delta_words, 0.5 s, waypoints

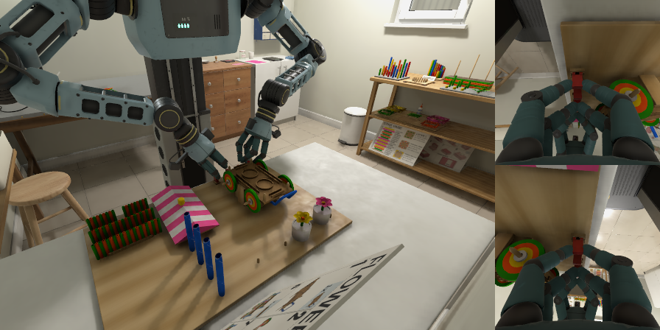R -83 382 620, 48 84 24, -58 10 81, 8, tips 18 -12 130, 19 13 131, -19 5 128, -19 -5 127. L -6 380 675, -40 85 -34, 59 -5 -81, 9, tips 19 12 130, 19 -13 130, -19 -5 128, -19 6 128. Base. Camera 429, 0 51 86, 100 0 0

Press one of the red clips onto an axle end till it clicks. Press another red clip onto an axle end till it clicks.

R up 18 away 1 tipaway 0 close 8t500523488i500463475m500473481r500527482 L up 18 away 1 close 9t500476487i500535477m500527481r500473482 B500500500
